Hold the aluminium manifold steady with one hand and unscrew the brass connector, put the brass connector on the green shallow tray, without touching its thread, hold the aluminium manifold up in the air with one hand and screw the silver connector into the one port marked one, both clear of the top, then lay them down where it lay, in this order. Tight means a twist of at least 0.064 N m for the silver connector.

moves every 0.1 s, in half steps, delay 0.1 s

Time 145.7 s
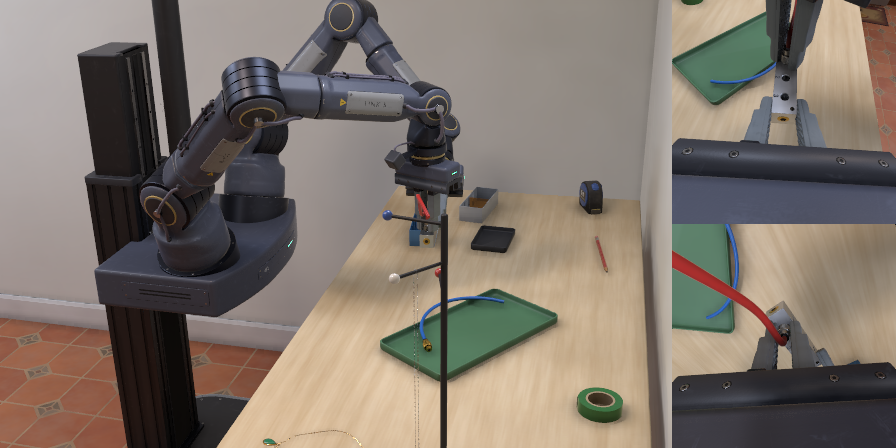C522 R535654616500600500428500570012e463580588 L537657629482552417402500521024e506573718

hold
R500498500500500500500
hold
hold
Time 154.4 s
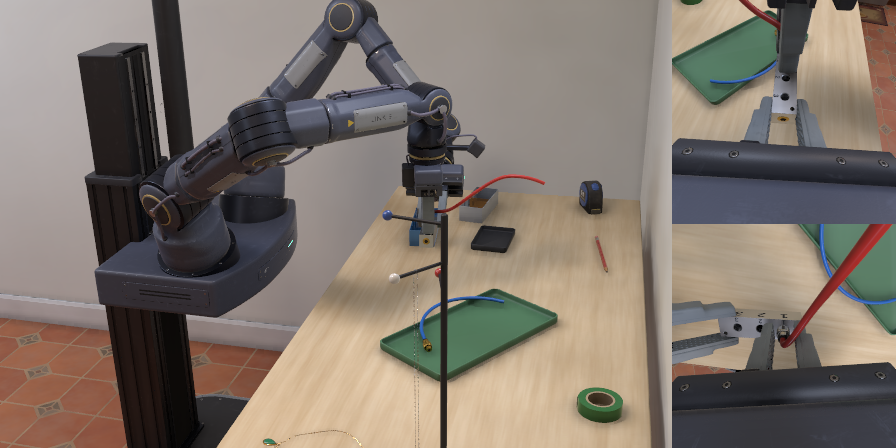C522 R535654616500600500503500400020e466594578 L537657630482552417402500521024e506573718

R498498501500394500500
R498500501498396501500e511526491
R497500503497394500500
R498500501499396498500e509524492
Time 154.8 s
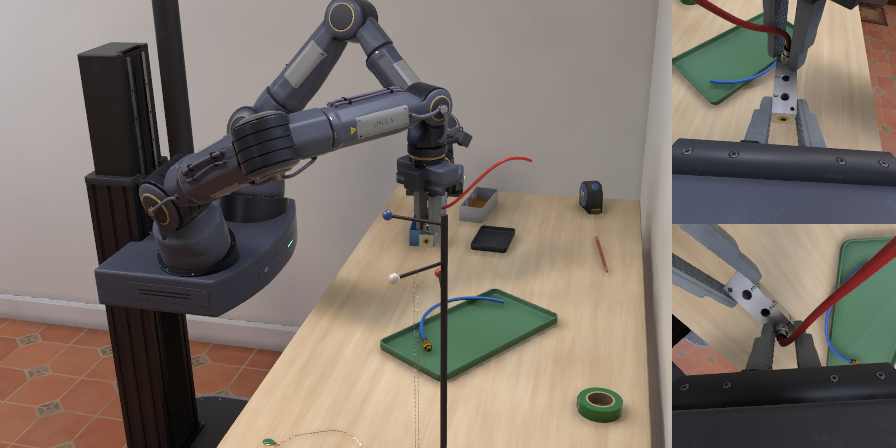C522 R535654616500600500572500431020e467599576 L537657630482552417402500521024e506573718

R498498501500404500500
R498498501500440500500
hold
R498498501500496500500
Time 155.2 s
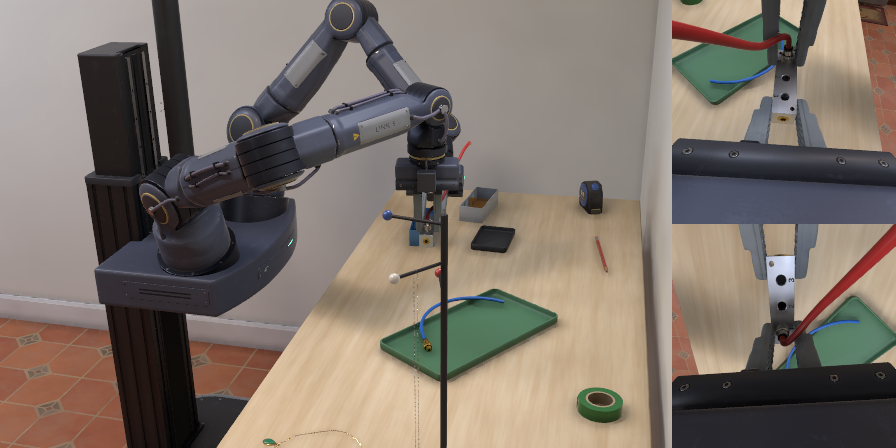C522 R535654616501600500599499488020e468602574 L537657630482552417402500521024e506573718

hold
hold
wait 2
R498498501499500498480
hold
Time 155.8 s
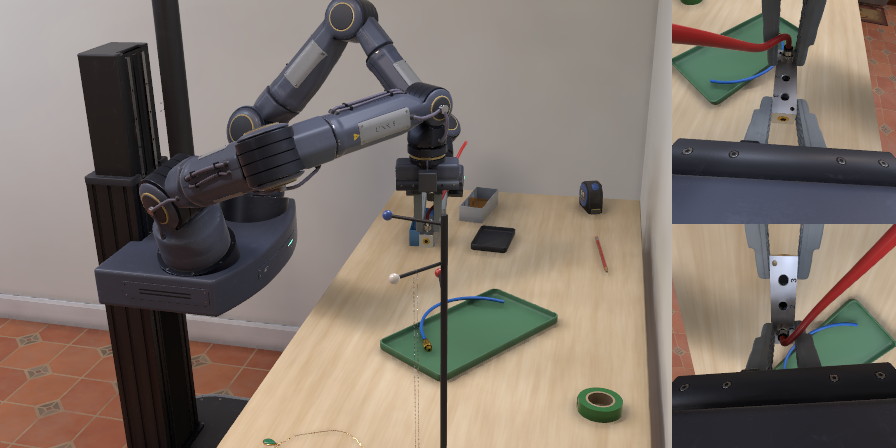C522 R535654616500600500599500489020e468602574 L537657630482552417402500521024e506573718

hold
hold
hold
hold
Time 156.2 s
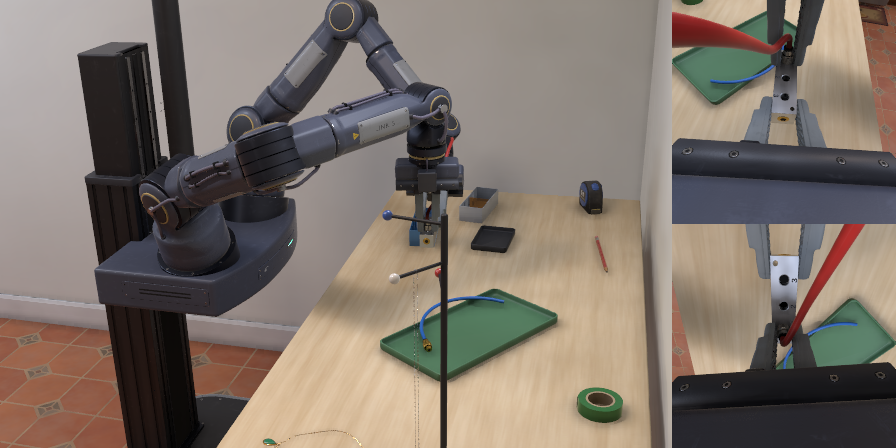C522 R535654616501600500599499489013e468602574 L538657630482552417402500521024e506573718

R498498501500520500500
R498498501500560500500e497494503
R498498501500592500500
R498500501502604499500e495484507
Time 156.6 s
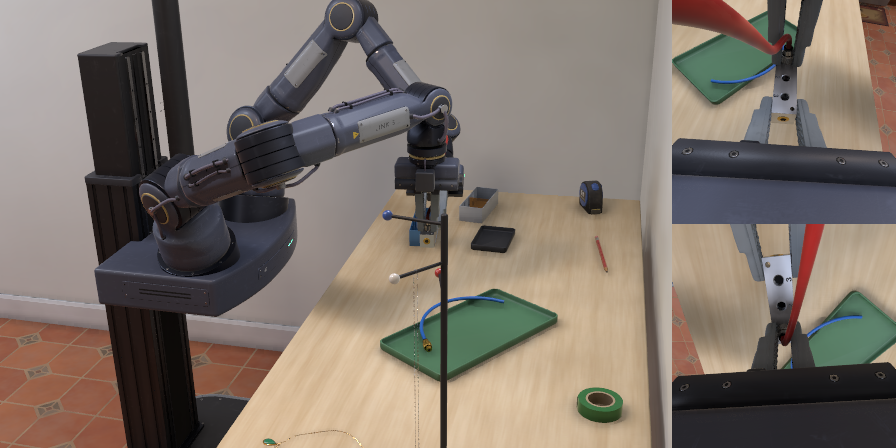C522 R535654616501600500596499471012e468601575 L538657630482552417402500521024e506573718

R498498501502602499500
R498498501502604499500e497482508
R500498500500606500500
R500498500500606500500e496480511
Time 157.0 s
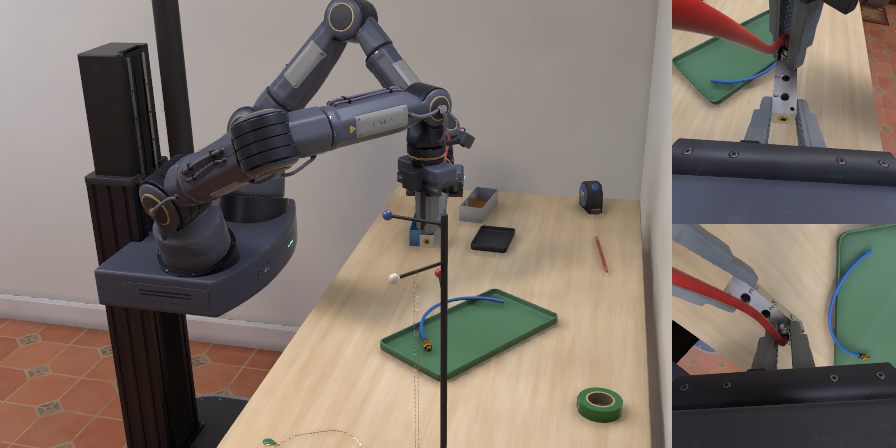C522 R535654616501600500549500413012e467597576 L538657629483552417402500520024e505573718

R500498500502604499500
R500498500502604499500e495482510
R500498500500602500500
R500498500500606500500e498482513
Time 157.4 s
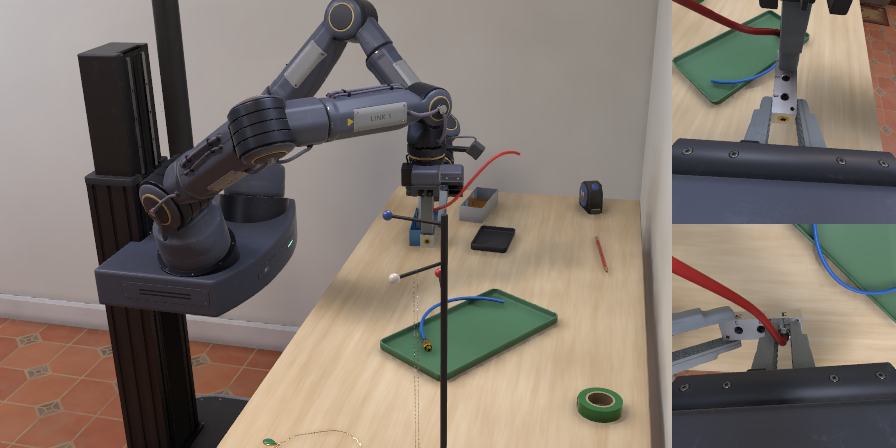C522 R535654616500600500474500403012e465592579 L538657629483552417402500520024e506573718

R500498500499606498500
R499500498499604498500
R499498498502606499500e495482512
R499498498502606499500
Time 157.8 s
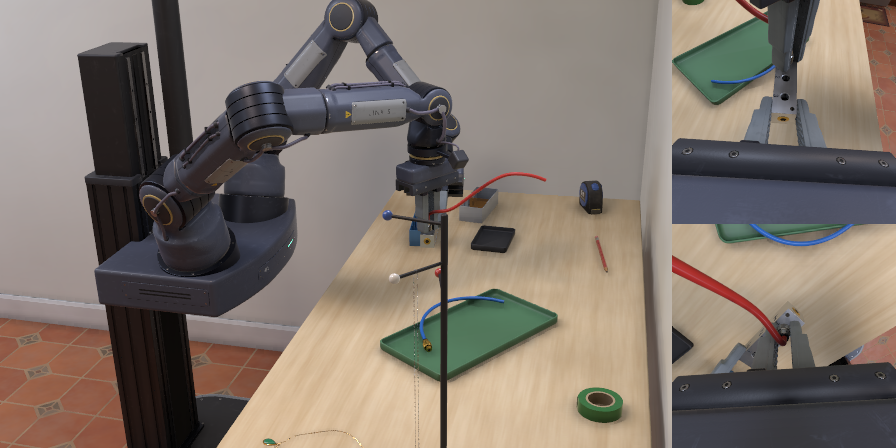C522 R535654616500600500414500449012e464587582 L538657629483552416402500520024e506573718

R499500498500606500500e498484515
R499498498499606498500
R499498498499604498500e498482515
R499498498500604500500
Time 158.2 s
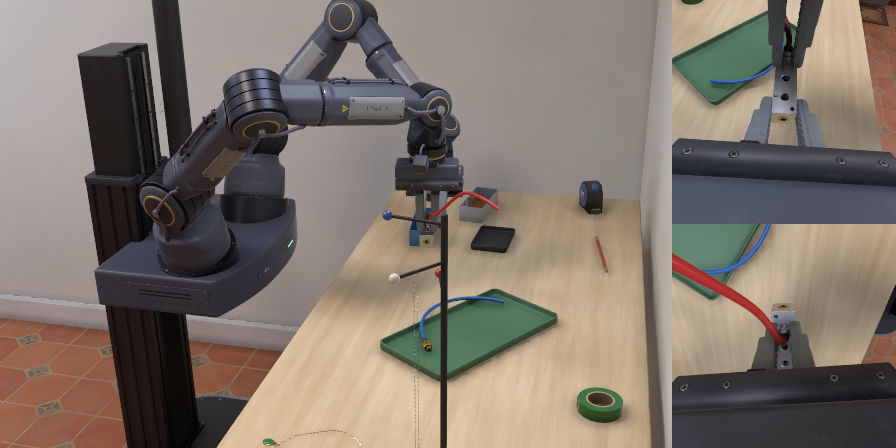C522 R535654616500600500403500524012e463583585 L537657629482552417402500521024e506573718

R499500498500586500500
R499500498499546498500
hold
hold
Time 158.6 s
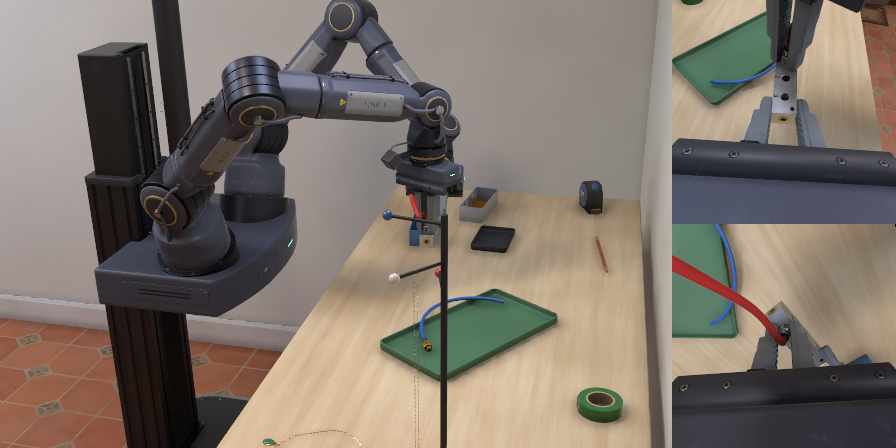C522 R535654616501600500432500573012e463580588 L537657629482552417402500521024e506573718

R499498498500498500510
R500498500500498500507
hold
hold
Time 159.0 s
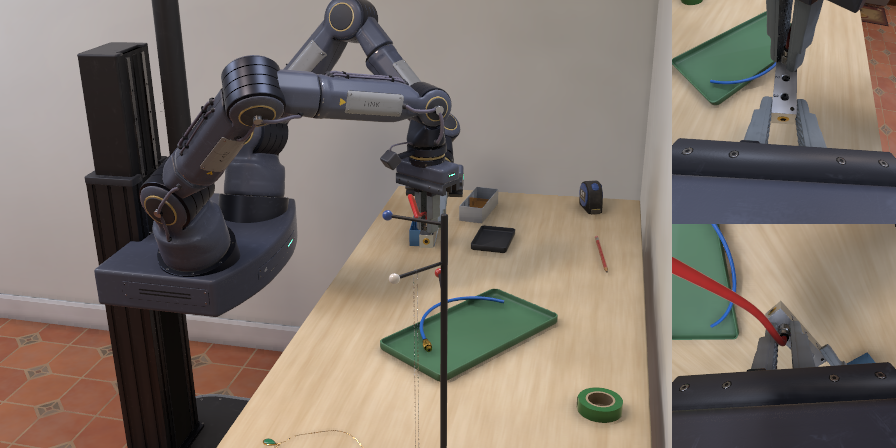C522 R535654616501600501432500574012e463580588 L537657629482552417402500521024e506573718

hold
hold
R496500501500496500500
R496500501500462500500e505512490
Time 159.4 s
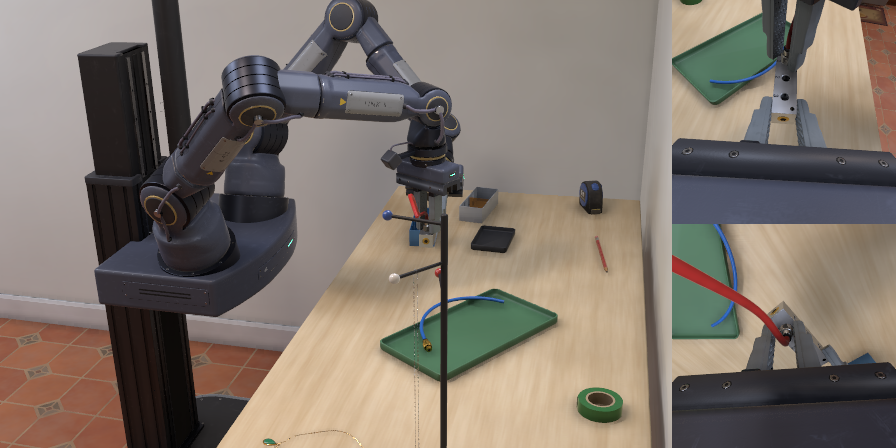C522 R535654616501600500432500573019e463580588 L537657630482552417402500521024e506573718

R498498501499422498500
R498498501497398500500e508524482
R498498501498396501500
R498500501500396500500
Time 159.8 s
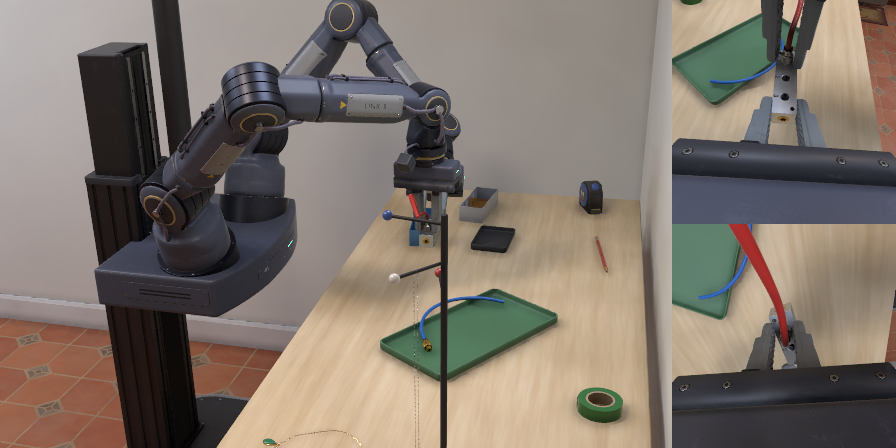C522 R535654616501600500406501534019e463582586 L537657630482552417402500521024e506573718

R498500501500396500500e508522482
R497498500498396501500
R498498501498396501500e510526484
R498500501500394500500
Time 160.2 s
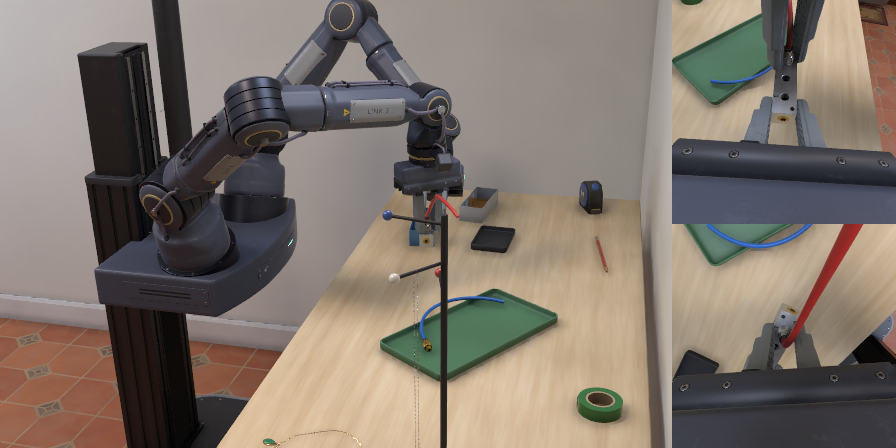C522 R535654616500600500409500460019e464587582 L537657630482552417402500521024e506573718

R498500501500394500500e508526485
R498498501499396498500
R498498501499394498500e508526488
R498498501498394501500
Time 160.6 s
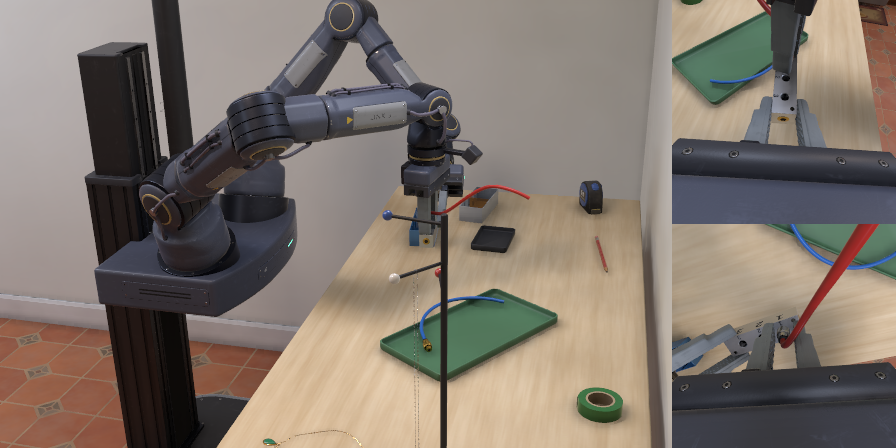C522 R535654616501600500462501407019e465591579 L537657630482552417402500521024e506573718

R497500500498396501500e509526489
R497498503499396498500
R498498501499396498500e509526489
R498498501500396500500
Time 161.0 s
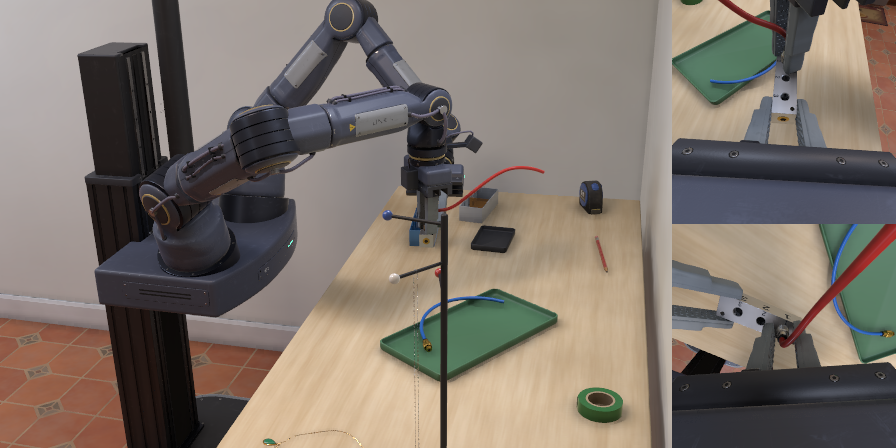C522 R535654616501600500538500408019e466596577 L537657630482552417402500521024e506573718

R498500501498396501500
R498500501497396500500e510524494
R497498503499402498500
R498498501500436500500
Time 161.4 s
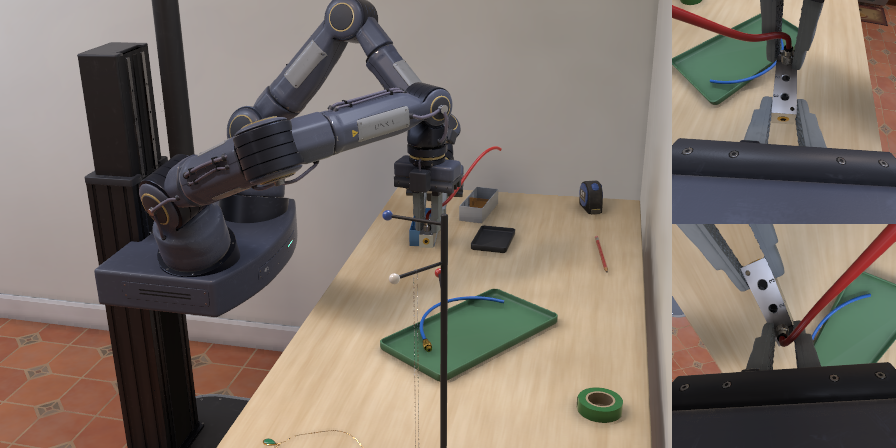C522 R535654616501600500592499461019e468601575 L537657630482552417402500521024e506573718

R498498501500474500500
hold
hold
R498498501500502500480
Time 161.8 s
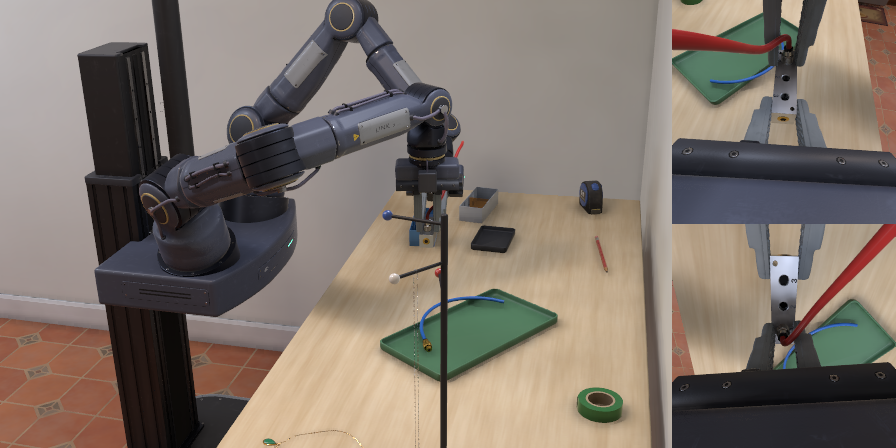C522 R535654616501600500599499490019e468603574 L537657630482552417402500521024e506573718

hold
hold
hold
hold
hold
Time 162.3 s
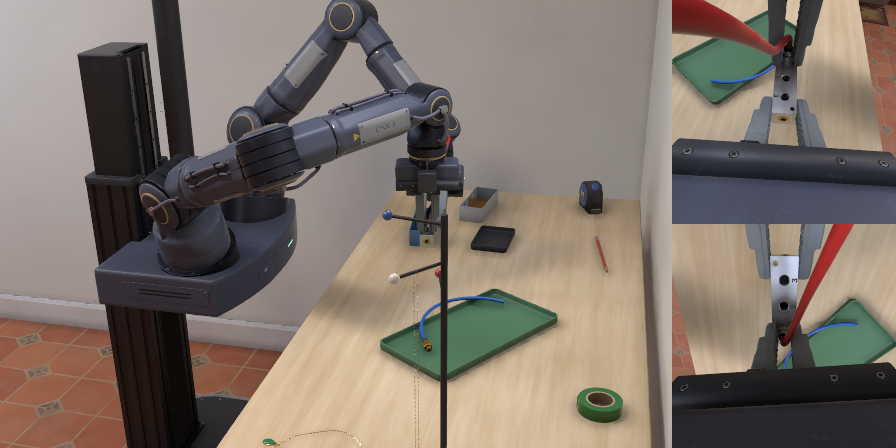C522 R535654616500600500599500489013e468603574 L538657630482552417402500521024e506573718

R498498501499502498500
R498498501499534498500e501500502
R498498501500576500500
R498500501500598500500
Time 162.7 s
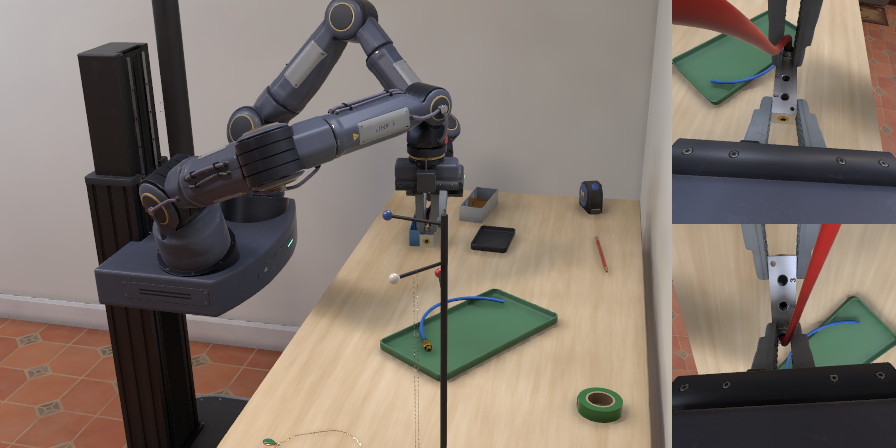C522 R535654616501600500598499480012e468602574 L538657630482552417402500521024e506573718

R498498501500604500500e497480508
R500498500500604500500
R500500500502604499500
R498498501502604499500e495482510
